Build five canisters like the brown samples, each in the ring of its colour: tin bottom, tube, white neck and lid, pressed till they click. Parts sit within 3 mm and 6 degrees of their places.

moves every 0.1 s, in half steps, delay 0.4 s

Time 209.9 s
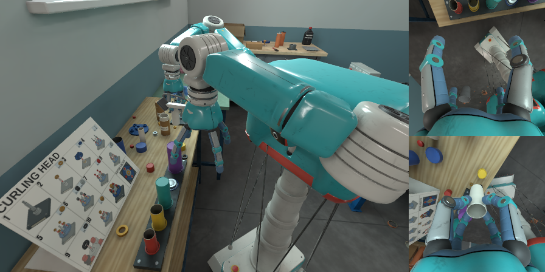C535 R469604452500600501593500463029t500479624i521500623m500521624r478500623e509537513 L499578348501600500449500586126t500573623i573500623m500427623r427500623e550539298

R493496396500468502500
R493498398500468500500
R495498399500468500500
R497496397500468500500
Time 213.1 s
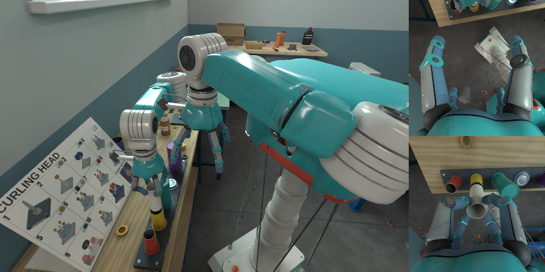C535 R463618353501600500580499561029t500479623i521500623m500522623r478500623e473570424 L499578348501600500449500586126t500573623i573500623m500427623r427500623e550539298

R502506500
R502504500
R502502500
hold
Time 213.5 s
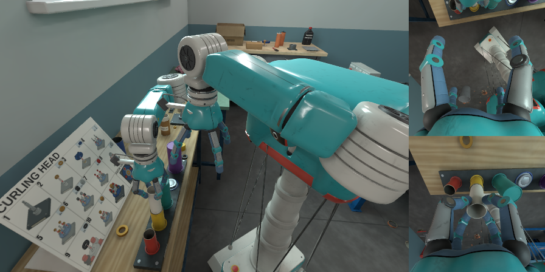C535 R462622353501600500580499561029t500479623i521500623m500522623r478500623e473571424 L499578348501600500449500586126t500573623i573500623m500427623r427500623e550539298

hold
hold
R502512502
R502530500
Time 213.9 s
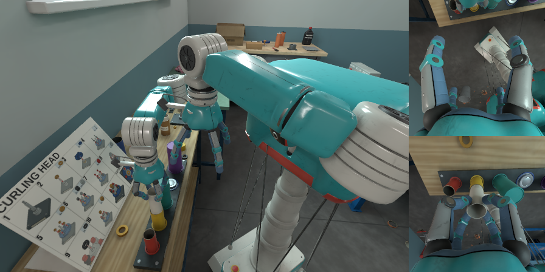C535 R463623353501600500580499561029t500479623i521500623m500522623r478500623e473572423 L499578348501600500449500586126t500573623i573500623m500427623r427500623e550539298

R502540500
R502544500
R502540502
R502532502
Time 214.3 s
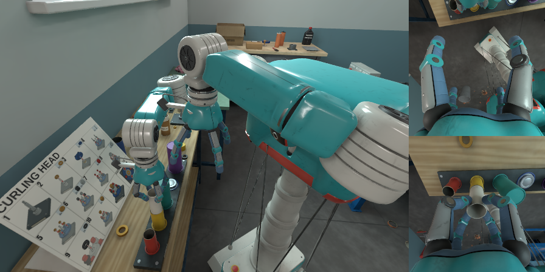C535 R462624353501600500580499561029t500479623i521500623m500522623r478500623e473573424 L499578348501600500449500586126t500573623i573500623m500427623r427500623e550539298

R500522500
R502514500
R502508500i491499496m499488495r510499496
R502502500498500500500i491499496m499488495r510499496
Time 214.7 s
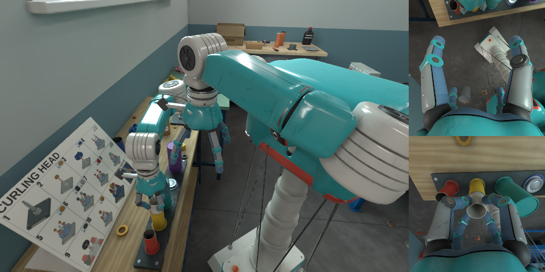C535 R463634353501600500579499561029t500479623i521500623m500522623r478500623e474578423 L499578348501600500449500586126t500573623i573500623m500427623r427500623e550539298

Ri491499496m499488495r510499496
R502498502i491499496m499488495r510499496
Ri491499496m499488495r510499496
Ri491499496m499488495r510499496
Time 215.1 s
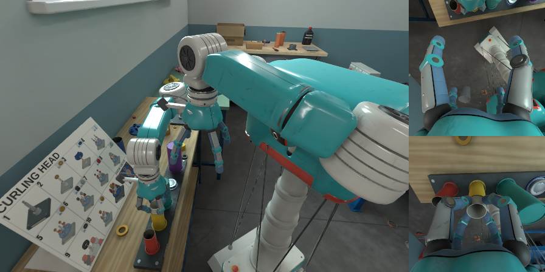C535 R463638353501600500579499561029t500479623i521500623m500522623r478500623e475580423 L499578348501600500449500586126t500573623i573500623m500427623r427500623e550539298

Rt500506497i493499498m499491497r508499497
R502498500t500502499i498500499m500497499r503500499
Rt500499500i501500500m500501500r499500500
R502496500t500498500i502500500m500502500r498500500
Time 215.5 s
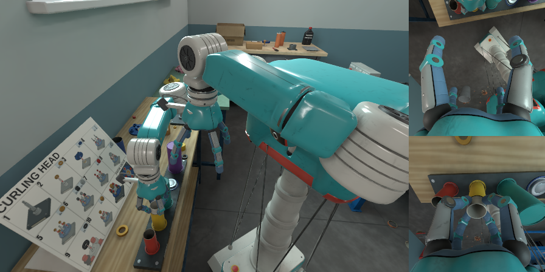C535 R463638353501600499580499561029t500479623i521500623m500522623r478500623e474580424 L499578348501600500449500586126t500573623i573500623m500427623r427500623e550539298

R502494500t500497500i503500500m500503500r497500500
Rt500496500i504500500m500504500r496500500
Rt500490500i510500500m500510500r490500500
Rr492500500
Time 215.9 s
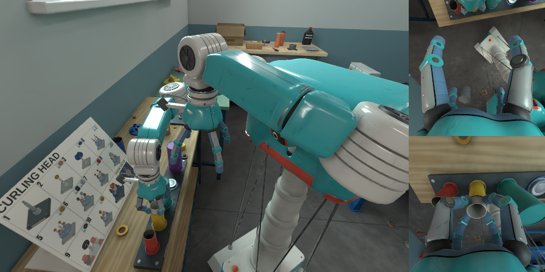C535 R463638353501600499580499561032t500477624i523500623m500523624r476500623e474580423 L499578348501600500449500586126t500573623i573500623m500427623r427500623e550539298

Rm500506499
hold
hold
R502492502
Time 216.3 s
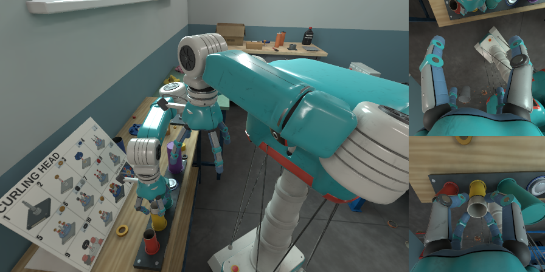C535 R463638353501600499580499561046t500470624i529500623m500529624r470500623e474580423 L499578348501600500449500586126t500573623i573500623m500427623r427500623e550539298

R502484502
R502470500
R503458504
R503448523500506500500
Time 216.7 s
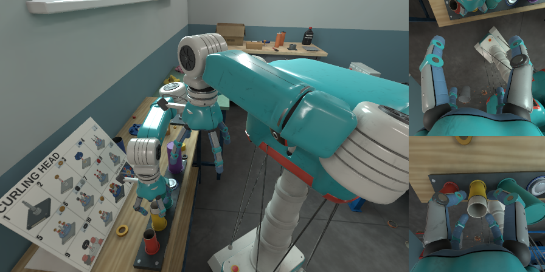C535 R463638353501600499580499561053t500466623i533500623m500533623r466500623e474580423 L499578348501600500449500586126t500573623i573500623m500427623r427500623e550539298

R504444545500512500500
R509454576500520498500
R510470598500526498500
R510482610500528500500
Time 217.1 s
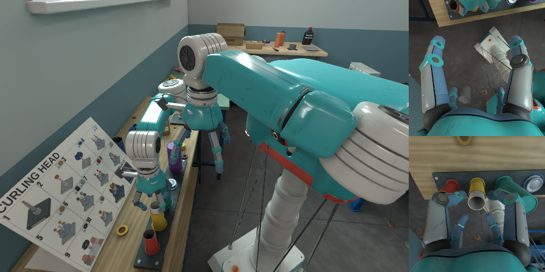C535 R463631353501600499580499560054t500466623i533500623m500533623r466500623e474577424 L499578348501600500449500586126t500573623i573500623m500427623r427500623e550539298

R512488612502528500500
R512492610502528500500
R510496608500528498500
R510498608500528498500
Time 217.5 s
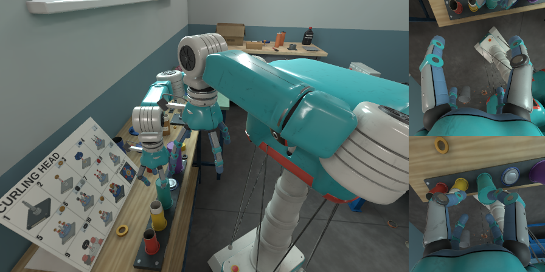C535 R464623370501600499588499547054t500466623i533500623m500533623r466500623e469574439 L499578348501600500449500586126t500573623i573500623m500427623r427500623e550539298

R510498610502528500500
R512498610502528500500
R512498610500528500500
R510498610500528498500
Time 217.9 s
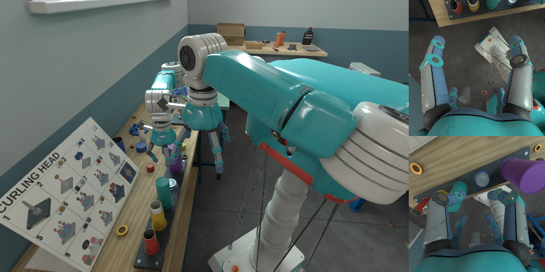C535 R467622394501600499596499527054t500466623i533500623m500533623r466500623e470572463 L499578348501600500449500586126t500573623i573500623m500427623r427500623e550539298

R510498610500530498500
R510498608500530500500
R510500608500528500500
R510510608500528500500
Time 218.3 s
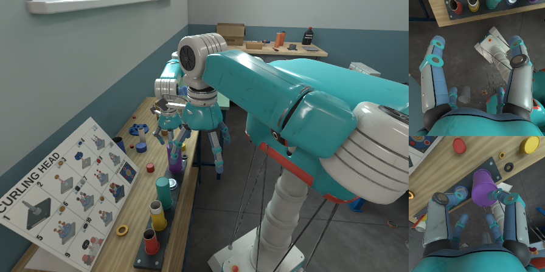C535 R469622415500600499600500509054t500466623i533500623m500533623r466500623e478567487 L499578348501600500449500586126t500573623i573500623m500427623r427500623e550539298

R509526602502526500500
R509554586502522500500
R506576565500518500500
R503582543500512500500
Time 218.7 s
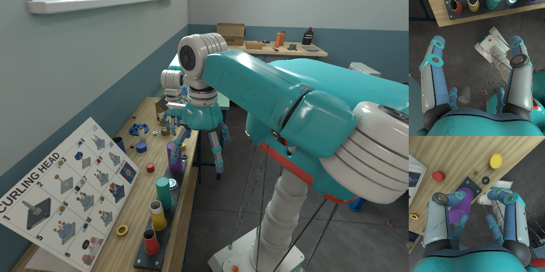C535 R471622439500600499599499487054t500466623i533500623m500533623r466500623e493554506 L499578348501600500449500586126t500573623i573500623m500427623r427500623e550539298

R501574522
R503558508500502500500
R502542502
R502526500
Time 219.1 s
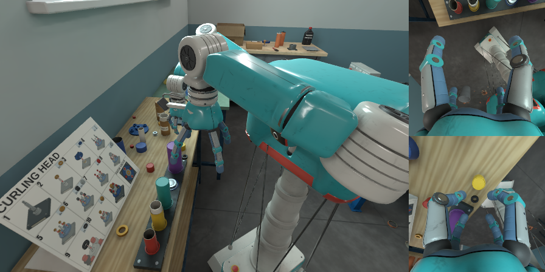C535 R473636459500600500595500469054t500466623i533500623m500533623r466500623e504545513 L499578348501600500449500586126t500573623i573500623m500427623r427500623e550539298

R502516502
R500508500
R500502500
hold
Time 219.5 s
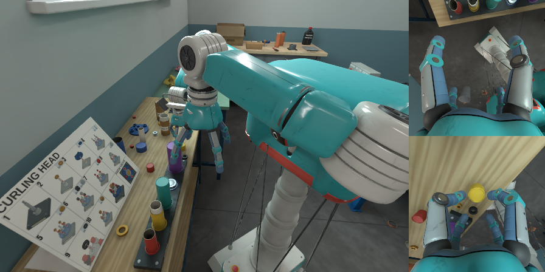C535 R474648460501600499595499468054t500466623i533500623m500533623r466500623e501552513 L499578348501600500449500586126t500573623i573500623m500427623r427500623e550539298

hold
hold
R502510500t500501500i499500500m500499500r501500500
R502524500
R502534500
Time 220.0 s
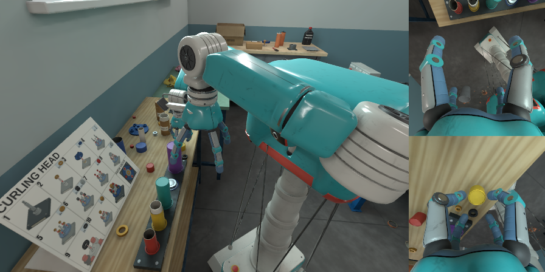C535 R473650460501600500595499468054t500466623i533500623m500533623r466500623e500554513 L499578348501600500449500586126t500573623i573500623m500427623r427500623e550539298

R500536500
R500532500
R502524502
R502514502
